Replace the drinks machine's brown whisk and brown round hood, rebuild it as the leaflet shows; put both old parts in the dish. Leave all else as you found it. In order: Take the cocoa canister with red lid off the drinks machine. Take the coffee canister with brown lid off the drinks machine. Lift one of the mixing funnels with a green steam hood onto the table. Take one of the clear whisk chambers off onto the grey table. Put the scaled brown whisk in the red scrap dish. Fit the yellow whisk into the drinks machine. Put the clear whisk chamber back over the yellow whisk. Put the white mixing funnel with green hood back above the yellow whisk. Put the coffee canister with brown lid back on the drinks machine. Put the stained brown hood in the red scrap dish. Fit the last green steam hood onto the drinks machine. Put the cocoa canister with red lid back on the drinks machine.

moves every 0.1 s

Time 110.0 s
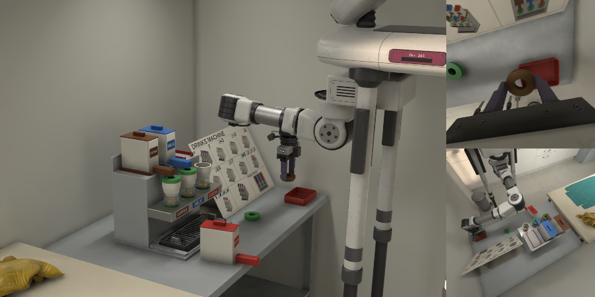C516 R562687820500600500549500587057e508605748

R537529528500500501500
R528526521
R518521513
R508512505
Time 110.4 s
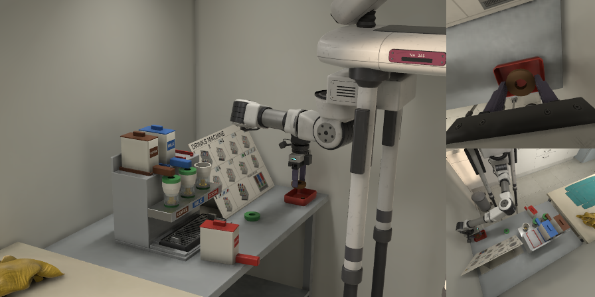C516 R572697827500600500549500587057e518612760

R503505502
hold
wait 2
R500506499
R500514499
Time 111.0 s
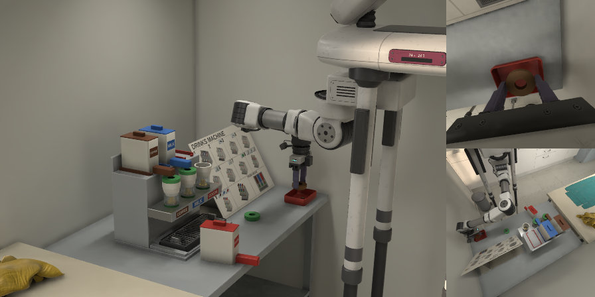C516 R572698828500600500549500587057e519613761

R500519500500499499500
R500519500
R500518500
R501515500500500500510
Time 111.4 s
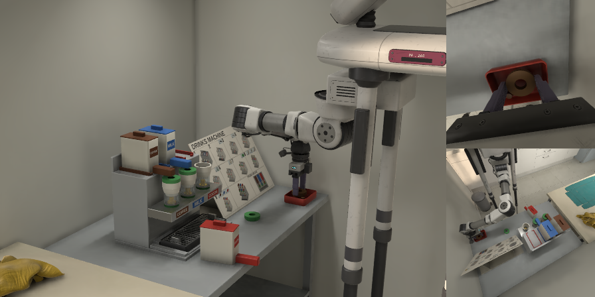C516 R572706828501600500548499588057e519617761

R501510500500500500507
hold
hold
hold
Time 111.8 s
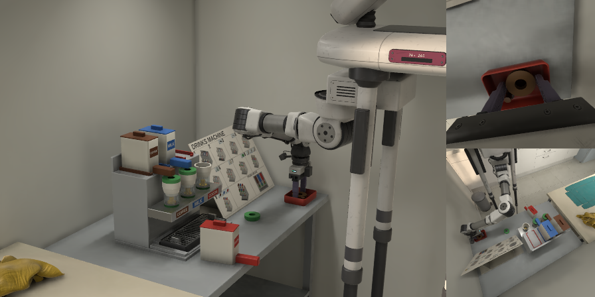C516 R572708828501600500548499588062e520619761

hold
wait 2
R500490500
R499481499
R496476496
